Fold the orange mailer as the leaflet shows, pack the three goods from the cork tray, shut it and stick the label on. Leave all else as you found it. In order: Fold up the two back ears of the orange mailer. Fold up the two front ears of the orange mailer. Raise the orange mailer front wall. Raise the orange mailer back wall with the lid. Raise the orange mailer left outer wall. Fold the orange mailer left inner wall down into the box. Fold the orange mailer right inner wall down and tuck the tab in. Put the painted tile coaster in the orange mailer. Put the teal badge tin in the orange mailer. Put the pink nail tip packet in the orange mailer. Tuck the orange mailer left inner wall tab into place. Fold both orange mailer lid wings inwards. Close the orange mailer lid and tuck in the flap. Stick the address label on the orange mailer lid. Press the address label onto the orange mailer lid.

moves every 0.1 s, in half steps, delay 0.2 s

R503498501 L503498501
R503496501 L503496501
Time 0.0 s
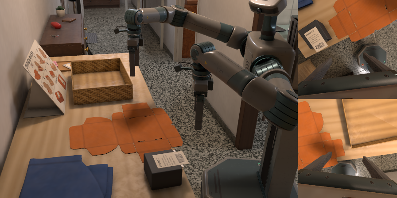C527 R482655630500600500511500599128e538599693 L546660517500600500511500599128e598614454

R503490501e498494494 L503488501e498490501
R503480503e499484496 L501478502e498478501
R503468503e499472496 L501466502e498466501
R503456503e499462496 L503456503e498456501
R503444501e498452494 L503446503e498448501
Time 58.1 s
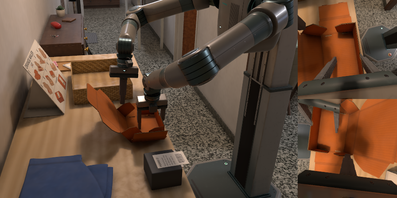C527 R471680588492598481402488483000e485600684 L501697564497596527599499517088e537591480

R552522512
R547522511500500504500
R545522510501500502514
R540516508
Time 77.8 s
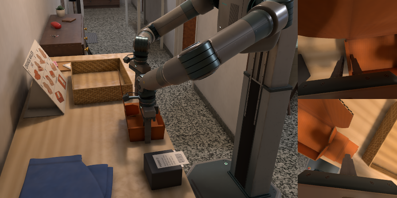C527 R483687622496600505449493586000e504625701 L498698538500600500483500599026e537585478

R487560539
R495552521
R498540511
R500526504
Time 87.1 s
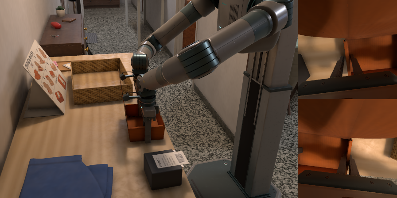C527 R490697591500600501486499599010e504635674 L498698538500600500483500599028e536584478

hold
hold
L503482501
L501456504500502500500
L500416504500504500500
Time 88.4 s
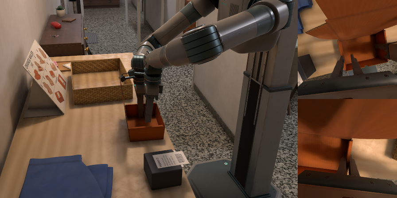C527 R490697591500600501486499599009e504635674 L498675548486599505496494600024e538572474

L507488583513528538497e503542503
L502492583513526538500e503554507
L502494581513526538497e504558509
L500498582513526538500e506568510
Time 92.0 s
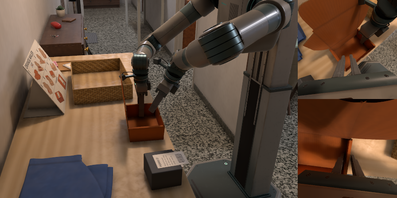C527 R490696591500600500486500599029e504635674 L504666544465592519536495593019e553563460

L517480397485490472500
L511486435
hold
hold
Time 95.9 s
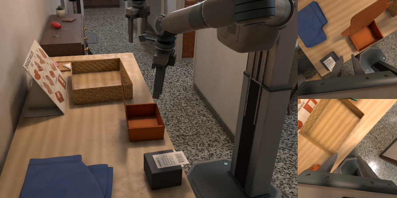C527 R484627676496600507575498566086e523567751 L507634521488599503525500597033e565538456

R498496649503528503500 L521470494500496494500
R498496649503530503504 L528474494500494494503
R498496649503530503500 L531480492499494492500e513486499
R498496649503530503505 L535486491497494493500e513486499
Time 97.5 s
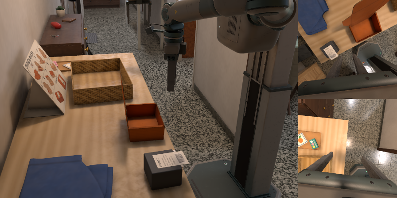C527 R484627765499599513599500511119e569560769 L520626517500600500517500599044e572533454

hold
hold
hold
hold
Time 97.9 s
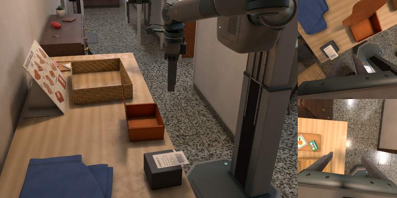C527 R484627765499599514599500511119e569560769 L520626517500600500517500599044e572533454

R504496494 L505498496
hold
hold
hold
hold
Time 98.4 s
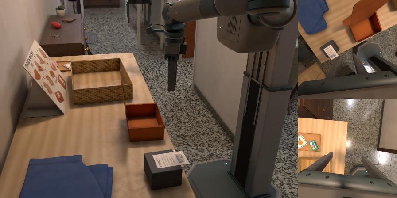C527 R484626765499599514599500511119e569560769 L520626517500600500517500599044e572533454

hold
B499496503
B498489509
B496480517
B494472524
B492464531
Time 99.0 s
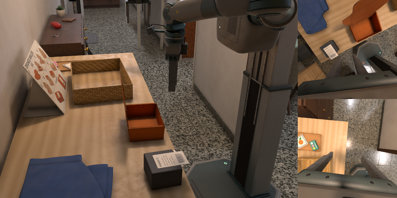C527 R481626764499599514599500512119e565560772 L522626517500600500515500599044e576533457

B491456537
B490449543
B489443548
B488439553
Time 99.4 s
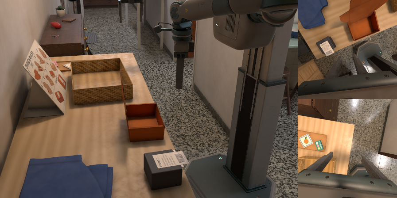C527 R466626768497599514598500522119e547560783 L530626526500600500506500600044e590533471

B488435556
R503498501 B488432558
B488430559
B487429560
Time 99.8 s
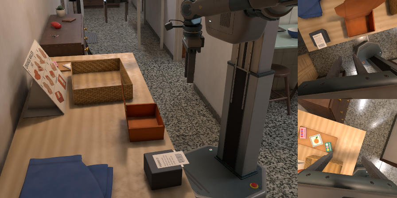C527 R441626769495599513593500536119e517560797 L540626539500600500490500600044e609533496

B487430560
B487432558
B488435555
B489438552
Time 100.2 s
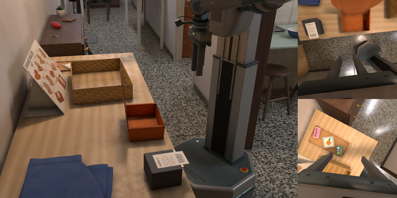C527 R409626765493599512584500554119e483560806 L551626559500600500471500596044e625533525

B490444548
B490450543
B491457537
B493464531
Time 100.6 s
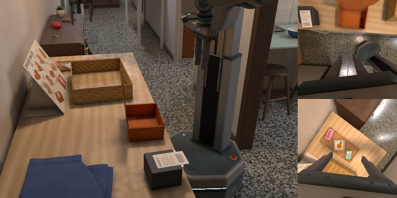C527 R388627759492599511577499564119e454560809 L555626573500600500460500591044e634533551

B494472524
B496481517
B498490509
hold
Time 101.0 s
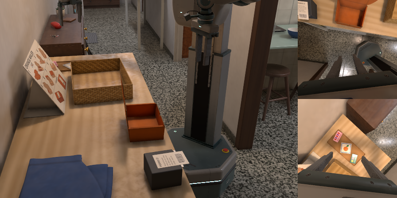C527 R376626754491599510572499570119e439560809 L557626582500600500452500588044e638534565

hold
L504500500
hold
hold
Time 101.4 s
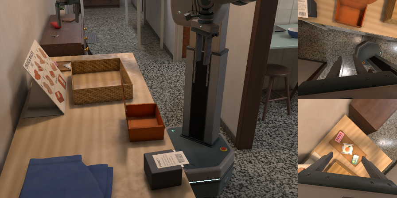C527 R375626752490599510571500571119e438560809 L558626582500600500451500587044e638533566

hold
hold
hold
hold
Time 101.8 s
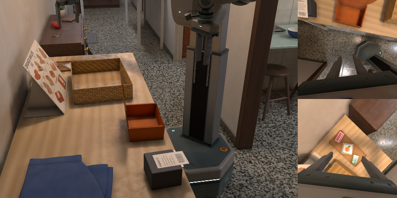C527 R374626753490599510571500571119e438560809 L557626583500600500451500587044e637533566

R503518503
R502544506
R501578508
R499602509
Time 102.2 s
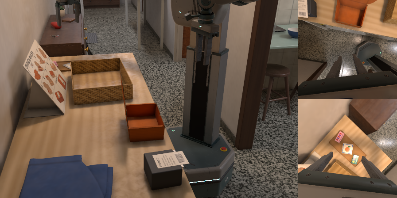C527 R375629753490599510571500571119e438560809 L558626582500600500451500587044e637533566

R499618509
R501626508
R502626510498502501500
R502622510
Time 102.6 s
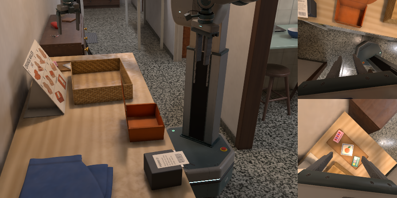C527 R374647754491599510571499571119e437560808 L557626582500600500451500587044e637533566

R502606510
R501584508
R502552506
hold
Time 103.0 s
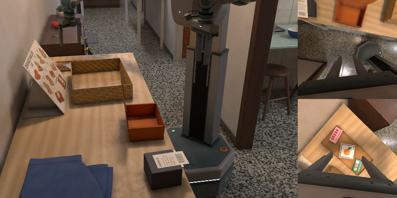C527 R374666756491599510572500570119e434562804 L557626582500600500451500587044e637533566

hold
hold
hold
R502522499
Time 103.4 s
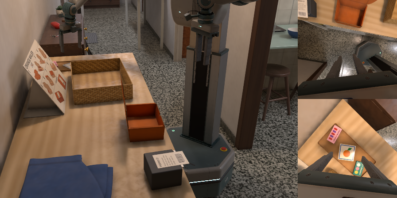C527 R374669756491599510571500570119e433562804 L558626582500600500451500587044e637533566

R502548499
R504586499
R504608499
R504610499
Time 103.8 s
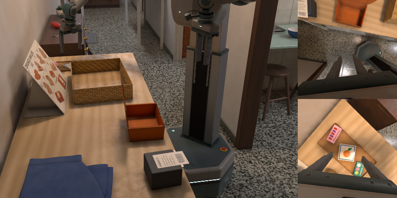C527 R374674756491599510572500570119e431564801 L558626582500600500451500587044e637533566

R504598499
R503578501
R503560501
R503538501501500502500
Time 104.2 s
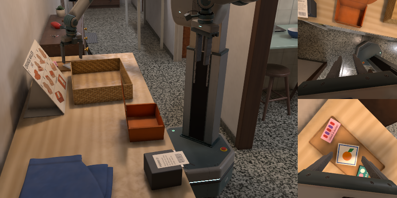C527 R374691756491599510572500570119e426569794 L557626582500600500451500587044e637533566

hold
hold
hold
hold
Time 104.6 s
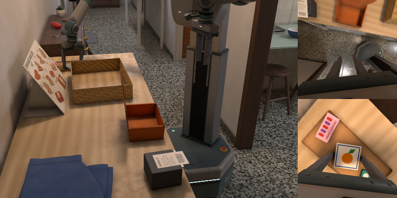C527 R374697756490599510572500570118e425571792 L558626582500600500451500587044e637533566

R503502501500500500470
hold
hold
hold
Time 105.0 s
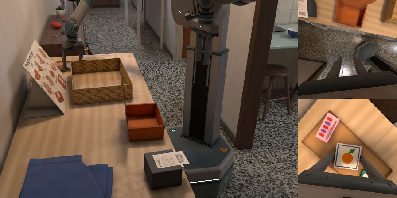C527 R374697755490599510572500570100e425571792 L558626582500600500451500587044e637533566

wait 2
R503478501
R503452501
R503410501
R506380500
R515364490500498500500e536466554 Le497502499
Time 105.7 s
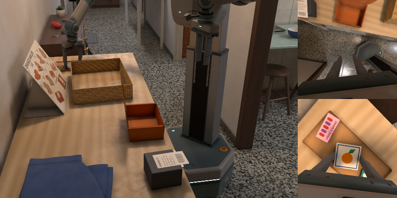C527 R374692756490599510572500570100e426569794 L557626582500600500451500587044e637533566

R527368475500496500500
R547392449500492500500
R568422426500488500500
R584454407500486500500
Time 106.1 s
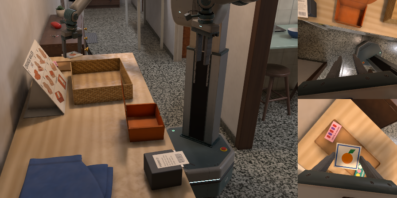C527 R376673753490599510571500571100e432564803 L558626582500600500451500587044e638534566

R593476397500484500500
R596488394499484498500
R598492393499482498500
R598492393499482498500
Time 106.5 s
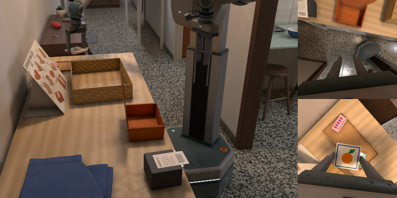C527 R388666738489599509565500576100e431564801 L557626582500600500451500587044e637534566

R600492392500482500500
R600492392500484500500
R598492393500484500500
R598492393499484498500e455532408
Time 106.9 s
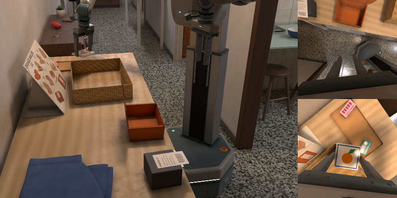C527 R403665721488599508557500582100e425568792 L557626582500600500451500587044e637533566

R598492393499482498500e455530397
R598492393499482498500
R598492395500482500500
R598492395500484500500
